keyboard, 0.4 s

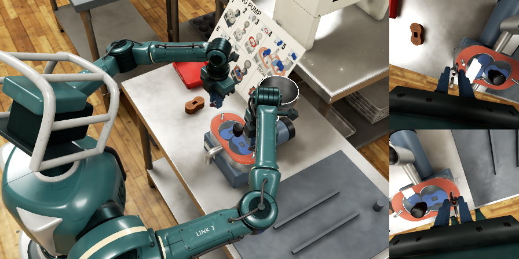R 187 972 700, 0 100 0, 37 0 -93, 19. L 73 968 872, 0 100 0, 61 0 -79, 19. Base. Camera 1172, 0 79 62, 100 0 0

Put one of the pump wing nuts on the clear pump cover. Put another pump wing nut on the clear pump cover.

R> f10 w2 x6 L> d19 f15 s9 x6
